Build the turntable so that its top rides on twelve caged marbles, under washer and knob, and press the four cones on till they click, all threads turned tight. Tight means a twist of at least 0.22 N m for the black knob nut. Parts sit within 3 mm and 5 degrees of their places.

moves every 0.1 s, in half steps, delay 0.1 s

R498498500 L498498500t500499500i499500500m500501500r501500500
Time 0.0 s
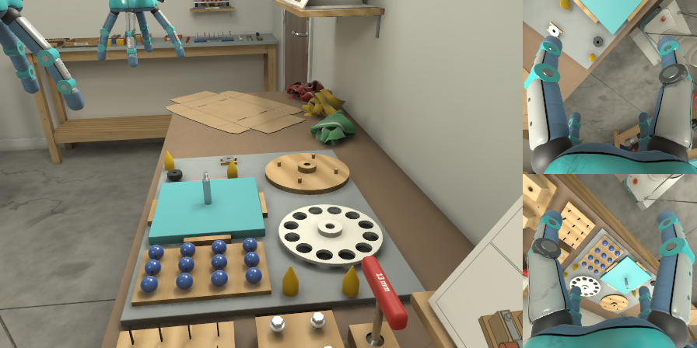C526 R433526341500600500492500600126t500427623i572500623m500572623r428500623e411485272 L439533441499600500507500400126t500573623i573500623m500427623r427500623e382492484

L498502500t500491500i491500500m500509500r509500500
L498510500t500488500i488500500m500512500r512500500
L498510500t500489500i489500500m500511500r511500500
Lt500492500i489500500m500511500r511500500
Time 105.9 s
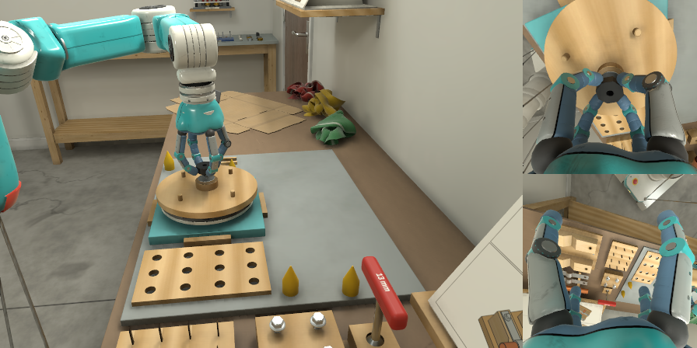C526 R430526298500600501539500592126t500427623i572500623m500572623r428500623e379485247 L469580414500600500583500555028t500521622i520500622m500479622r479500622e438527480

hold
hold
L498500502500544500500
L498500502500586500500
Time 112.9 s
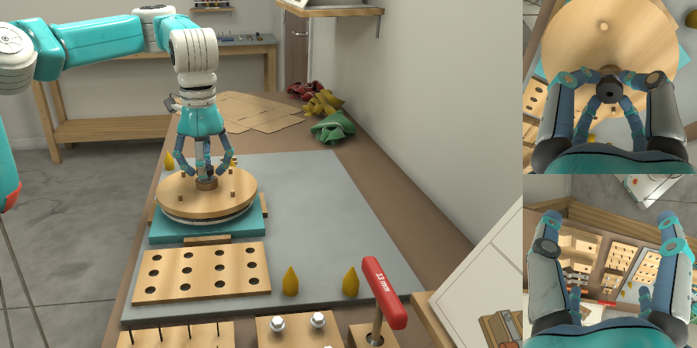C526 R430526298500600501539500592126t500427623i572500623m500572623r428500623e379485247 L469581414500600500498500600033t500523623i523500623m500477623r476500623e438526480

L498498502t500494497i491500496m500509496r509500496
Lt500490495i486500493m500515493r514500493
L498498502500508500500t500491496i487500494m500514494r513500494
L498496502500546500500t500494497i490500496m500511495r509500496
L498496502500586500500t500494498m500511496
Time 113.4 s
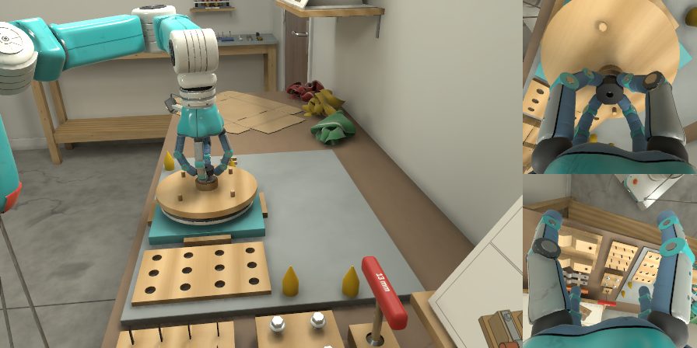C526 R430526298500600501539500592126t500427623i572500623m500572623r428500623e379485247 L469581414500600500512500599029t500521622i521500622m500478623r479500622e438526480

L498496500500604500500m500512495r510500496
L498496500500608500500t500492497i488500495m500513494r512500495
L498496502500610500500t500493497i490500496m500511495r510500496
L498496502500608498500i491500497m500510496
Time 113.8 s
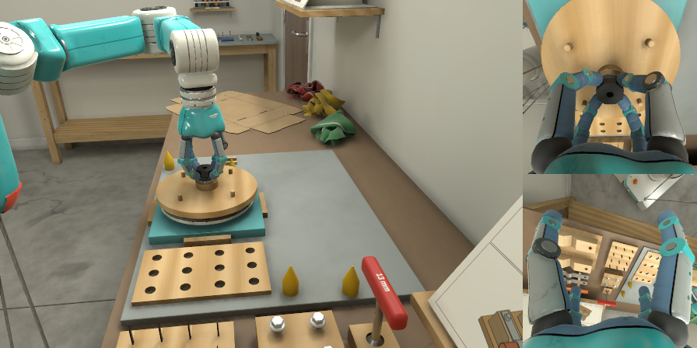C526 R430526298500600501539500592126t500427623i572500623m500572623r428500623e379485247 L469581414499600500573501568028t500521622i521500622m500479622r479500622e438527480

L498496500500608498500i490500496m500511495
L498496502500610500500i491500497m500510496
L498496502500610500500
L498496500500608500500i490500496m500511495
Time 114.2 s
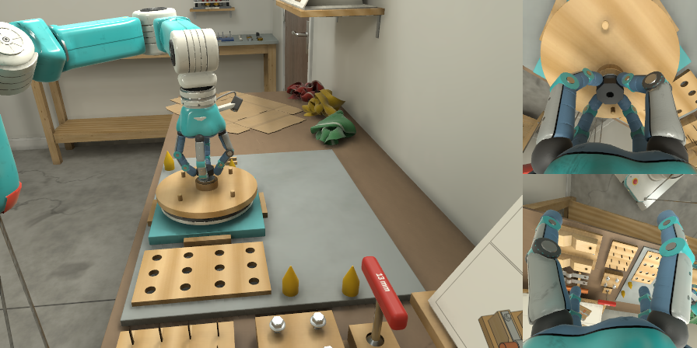C526 R430526298500600501539500592126t500427623i572500623m500572623r428500623e379485247 L469581414500600500599500484029t500521622i521500622m500479622r478500622e438527480

L498496502500610500500t500492497i488500495m500513495r512500496
L498496502500608500500t500493497i490500495m500511495r510500496e500492498
L496496502500608500500i490500496
L496496502500610500500t500492496i488500495m500513495r512500495
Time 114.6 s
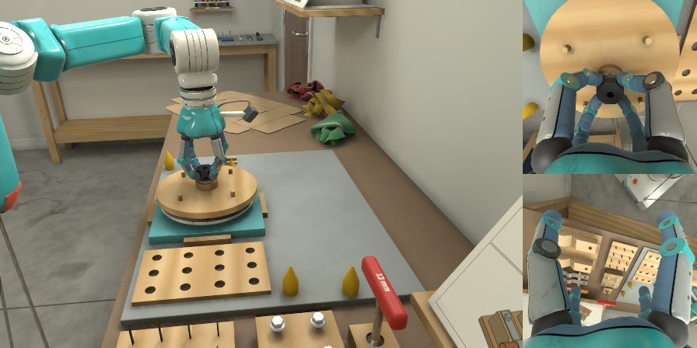C526 R430526298500600501539500592126t500427623i572500623m500572623r428500623e379485247 L469581414500600500565500424029t500521623i521500622m500479622r478500623e438527480

L498496502500612500500t500490496i487500494m500514494r513500494
L498496502500610500500i486500494r514500494
L498496502500610500500m500515493
L498496502500610500500t500490495
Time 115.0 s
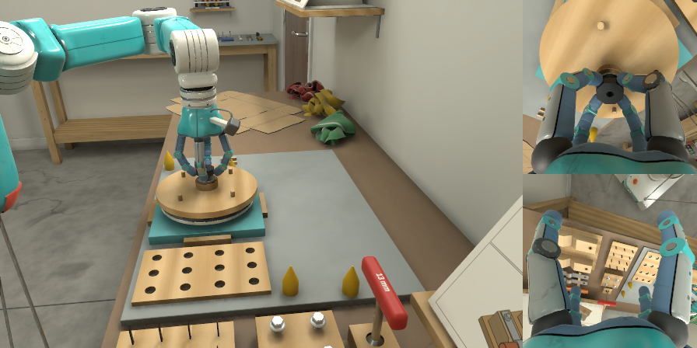C526 R430526298500600501539500592126t500427623i572500623m500572623r428500623e379485247 L469582414499600500488500401028t500521623i521500622m500479622r479500622e438527480

L498496502500610500500
L498496502500612498500
L498494502500610500500
L498494502500610500500
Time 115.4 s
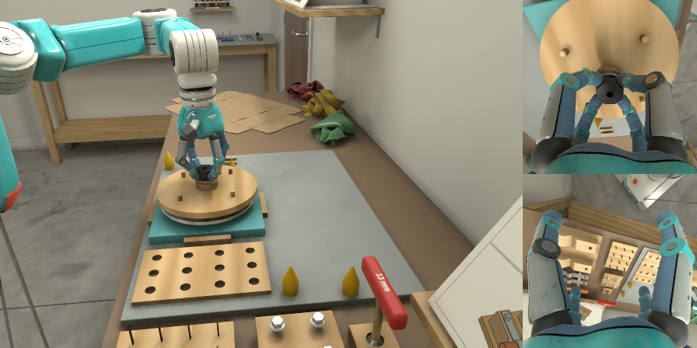C526 R430526298500600501539500592126t500427623i572500623m500572623r428500623e379485247 L469582414500600500419500441028t500521622i521500622m500479622r479500622e438528480

L498496502500608500500
L498494502500608500500t500492497i488500495m500512495r511500496
L498494502500610500500t500493497i489500495m500511495r509500496
L498496502500608500500t500492497i488500495m500513495r511500496
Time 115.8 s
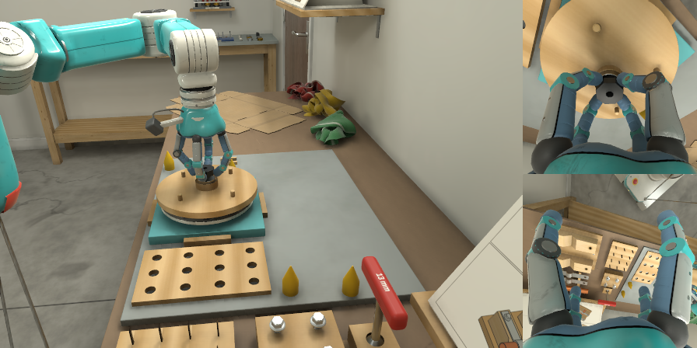C526 R430526298500600501539500592126t500427623i572500623m500572623r428500623e379485247 L469582414500600500402500518028t500521622i521500622m500479623r479500622e438528480

L498496502500610500500t500490496i486500494m500514494r513500495
L498494502500604500500i485500493m500515493r513500494e502496500
L498494502500564500500
L498496500500522498500t500492496i487500494m500514494r512500495
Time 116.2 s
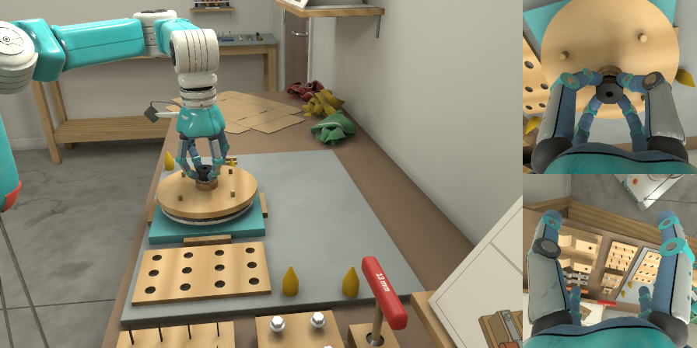C526 R430526298500600501539500592126t500427623i572500623m500572623r428500623e379485247 L469582414499600500441500581028t500520622i521500622m500479623r479500623e438528480

Lt500490496i485500493m500516493r513500494
Lt500492496i488500494m500513494r511500495
Lt500495498i493500497m500508497r506500498
Lt500498499i497500499m500503499r502500499
L498496502500498500500t500501500i501500500m500499500r499500500
L498498502500484500500t500502500i502500500m500498500r498500500
L498498502500466500500t500503500i503500500m500497500r498500500
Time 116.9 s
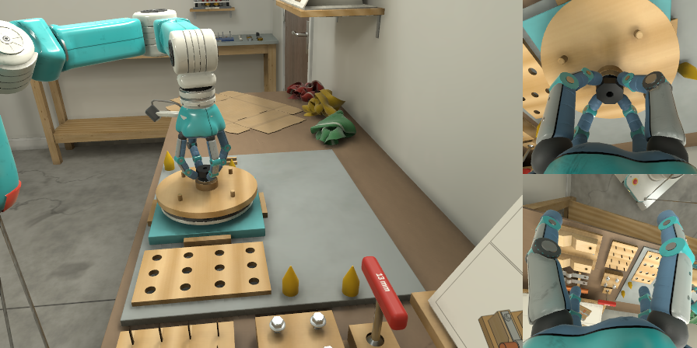C526 R430526298500600501539500592126t500427623i572500623m500572623r428500623e379485247 L468581414500600500444500583031t500522623i522500623m500477623r478500623e438528480

L500498500500434500500i502500500r498500500
L500498500500406500500m500499500
L498498500500392500500t500501500i501500500m500499500
L498496500500388500500t500501500i501500500r499500500
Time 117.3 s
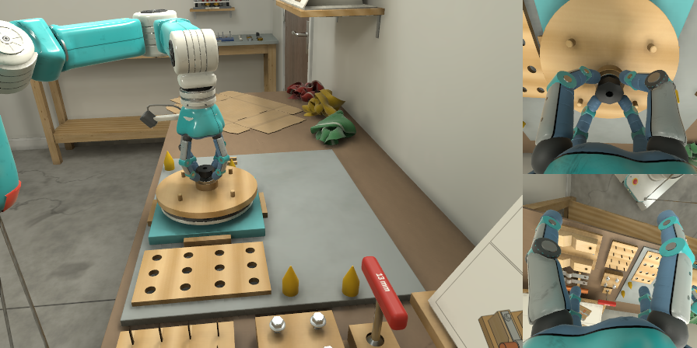C526 R430526298500600501539500592126t500427623i572500623m500572623r428500623e379485247 L469582414500600500408500540036t500524623i524500623m500475623r475500623e439528480

L498496500498390500500t500501500i501500500r499500500
L498498500498392500500r499500500
L498498502500390500500
L498498502500390500500i501500500e502494500
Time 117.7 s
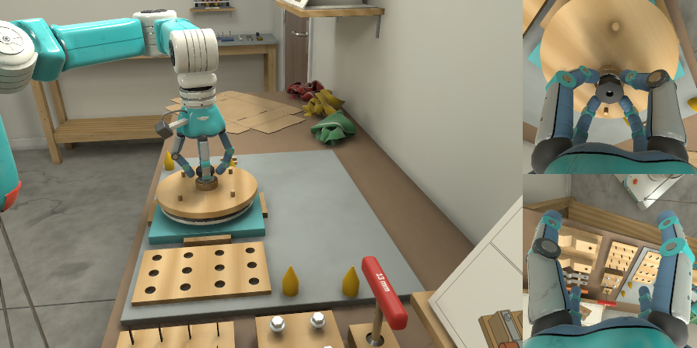C526 R430526298500600501539500592126t500427623i572500623m500572623r428500623e379485247 L468582414500600500405500469038t500525623i525500623m500474623r475500623e438528480

L500498500500390500500
L498496500500390500500t500501500
L498498500500388500500
L498498502500390500500
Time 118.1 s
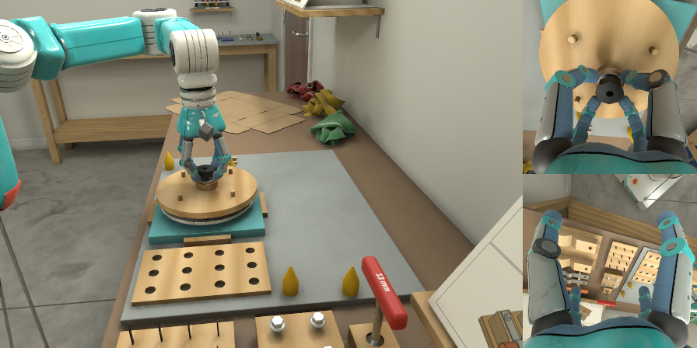C526 R430526298500600501539500592126t500427623i572500623m500572623r428500623e379485247 L468582414500600500468500405038t500526623i526500623m500474623r474500623e438528480

L498498502500390500500
L498496500500390500500
L500496500500390500500
L500498500500390500500
